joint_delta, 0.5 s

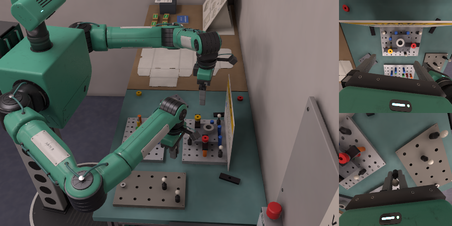R joints 84 35 -82 102 -94 95 -99, 577 -129 954, 0 0 -100, -23 -97 0, 16. L joints 88 17 -64 79 82 -114 60, 651 67 1098, 0 0 -100, 0 -100 0, 110. Torso joints 605. Camera 789 -939 1886, -20 72 -66, 97 24 -3

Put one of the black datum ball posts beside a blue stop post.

R505359491531502513551484
